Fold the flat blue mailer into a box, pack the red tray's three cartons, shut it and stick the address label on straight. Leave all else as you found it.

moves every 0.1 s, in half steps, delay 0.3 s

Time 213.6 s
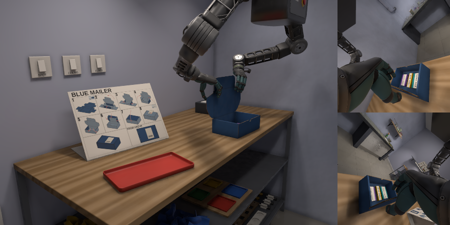C513 R598556616470592474508475403047t515516624i521578626m504578625r488578622e690490651 L554555569524592532403525500046t515483624i521423625m504422625r488421622e527487474

R509500486500540502500t500499500m500499500 L514502491500462500500i500499500m500501500
R509500484500542500500t501503500i500499500 L515502493500460502500t500499500i500501500
R507500484500542500500t502513498i500493499m500497500r500498500 L515502493500460500500t502490499i500506499m500502500r500502500
R505500483498542500500t503522495i500489498m500495499r500497500 L517500494502458500500t503482497i500510498m500504499r500503499
R503500483498540502500i500491498 L520502496502460498500t503481496i500509498m500505499
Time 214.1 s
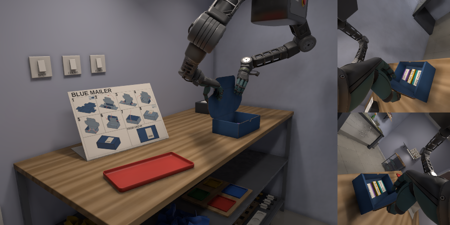C513 R599559614464592484480475405042t514519624i521575625m504576625r488577622e699487645 L556558568515592537406525475042t514482624i521425626m504425625r488423622e532485467

R502500479498540502500t503522493i500491498m500495498r500496499e536490448 L520500500502460498500t504476493i500510497m500506498r500504499
R500498480498540502500t502513496i500497499m500498499e534492440 L519500502502460498500t503482495i500506499m500503499
R498498480496542503500t501510498i500496500m500495500e531494432 L519500502504458497500t501487497i500505500m500504500
R496498480497542505500t500502501i500500501m500497501e526496429 L521500504505458497500t500497500i500500501
R496500480497540505500t500503500i500499501e522498420 L522500506505460497500i500500501m500503500
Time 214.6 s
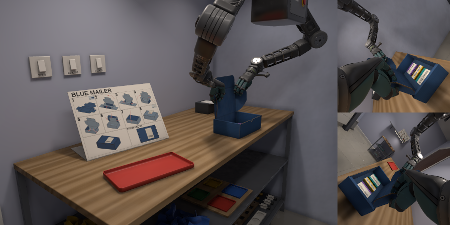C513 R600559610460592497449475418014t516537621i521562623m504570623r488575621e709483636 L560558567502592540421526445015t516465621i521439623m504431624r488425621e537480458

R494500479497540505500t501503500i500499500m500498500 L522498508505460497500t500501501i500499501m500502501
R488500474495536507500t501501500i500500501m500498500 L525500513507464496500t500502501i500499501
R483500467494530509500t501499501i500501501r499501501 L532500518509470496500t501502501i500498501r499499501
R487498476t501498501i500502501m500500501 L523500514505486497500t501502500m500499500
R502498498498496498500t501495501i500506501m500504501r499501501 L502500498500504498500t502505501i500494501m500496500
